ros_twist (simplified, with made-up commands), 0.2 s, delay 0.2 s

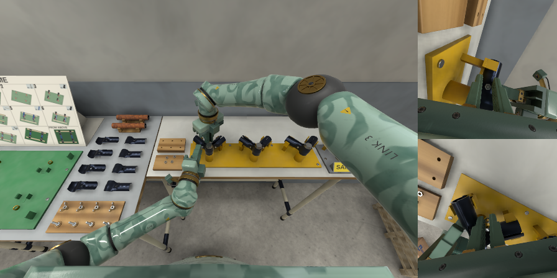R 539 0 84, 0 -1 -100, 64 -77 1, 9. L 498 40 71, 98 -19 -7, 10 10 99, 18. Base. Head 0 50. Camera 124 -1 585, 64 0 -77, 0 -100 0

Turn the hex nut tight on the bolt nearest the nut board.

right_twist: {linear: {x: 0.000, y: 0.000, z: 0.000}, angular: {x: 0.00, y: 0.00, z: 0.00}}
right_gripper: {position: 0.000}
left_twist: {linear: {x: -0.012, y: -0.012, z: -0.028}, angular: {x: 0.00, y: 0.00, z: 0.00}}
left_gripper: {position: 0.018}
cmd_vel: {linear: {x: 0.000, y: 0.000}, angular: {z: 0.00}}
head: {pan: 0.00, tilt: 0.00}
